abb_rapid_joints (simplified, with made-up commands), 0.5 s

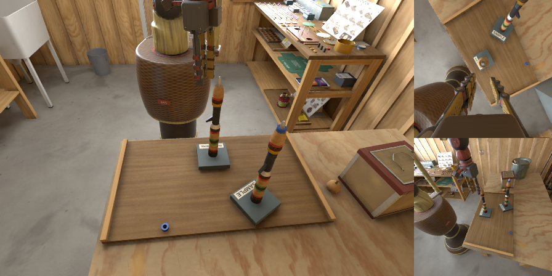R joints -26 2 19 104 5 53 -57, 476 234 333, 1 7 -100, 99 -17 -1, 38. Torso joints 265. Camera 1018 332 622, -72 -10 -69, -18 98 4
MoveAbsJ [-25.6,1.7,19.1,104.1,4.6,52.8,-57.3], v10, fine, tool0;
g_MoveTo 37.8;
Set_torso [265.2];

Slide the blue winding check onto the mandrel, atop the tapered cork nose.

MoveAbsJ [-19.5,8.9,22.3,100.8,5.0,46.4,-64.1], v200, fine, tool0;
g_MoveTo 35.2;
